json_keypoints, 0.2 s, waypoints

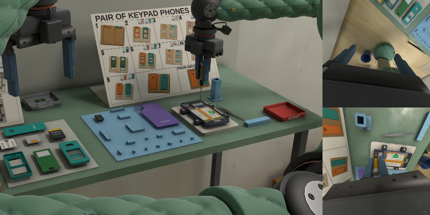R 652 -327 108, -1 1 -100, -100 5 1, 15. L 550 327 302, 0 0 -100, 0 -100 0, 110. Camera -111 798 604, 58 -71 -41, -77 -64 3
{"right": {"points": [653.2, -327.6, 228.3, 669.0, -327.9, 108.0, 634.3, -326.1, 108.5]}, "left": {"points": [550.0, 327.1, 421.9, 549.8, 262.2, 301.8, 549.7, 392.2, 302.0]}}

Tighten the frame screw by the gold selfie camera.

{"right": {"points": [653.2, -325.5, 227.7, 658.4, -318.9, 107.6, 645.0, -334.0, 107.9]}, "left": {"points": [550.2, 327.7, 421.6, 550.1, 262.8, 301.6, 550.0, 392.8, 301.7]}}
